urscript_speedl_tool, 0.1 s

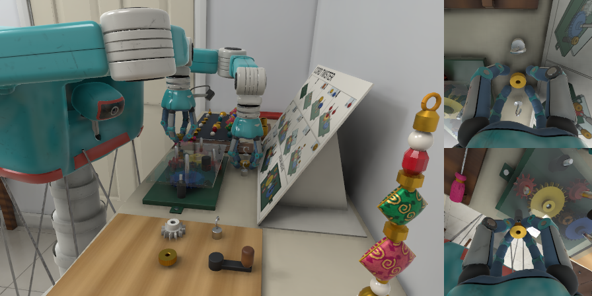R -106 236 728, 0 100 1, -31 0 -95, 19, tips 0 -16 122, 16 0 122, 0 17 122, -16 0 122. L 71 300 720, 0 100 0, 78 0 62, 39, tips 0 27 123, 26 0 123, 0 -26 123, -26 0 123. Base. Camera 314, 1 34 94, 100 -3 0

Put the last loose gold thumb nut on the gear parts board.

speedl(in_tool([0.004, 0.008, -0.056, 0.00, 0.00, 0.00]), a=5) # right
rq_move(247) # right
set_thumb([0.000, -0.019, 0.019]) # right
set_index([0.038, 0.000, 0.039]) # right
set_middle([0.000, 0.028, 0.047]) # right
set_ring([-0.038, 0.000, 0.049]) # right
speedl(in_tool([0.000, 0.000, 0.000, 0.00, 0.00, 0.00]), a=5) # left
rq_move(176) # left
set_thumb([0.000, 0.000, 0.000]) # left
set_index([0.000, 0.000, 0.000]) # left
set_middle([0.000, 0.000, 0.000]) # left
set_ring([0.000, 0.000, 0.000]) # left
set_base([0.000, 0.000, 0.00])
